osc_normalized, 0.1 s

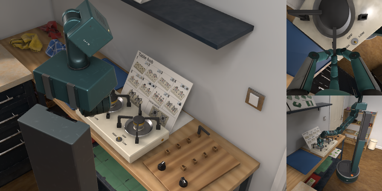R 521 372 154, 2 -9 -100, -100 9 -2, 4, tips 0 -10 152, 10 6 153, -9 5 152. Base. Camera -655 -604 1343, 68 38 -63, 49 -87 0

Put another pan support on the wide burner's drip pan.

[0.000, 0.001, -0.013, 0.000, 0.000, 0.000, 0.94, 0.000, 0.000, 0.000, 0.000, 0.000, 0.000, 0.000, 0.000, 0.000, 0.000, 0.000, 0.000]
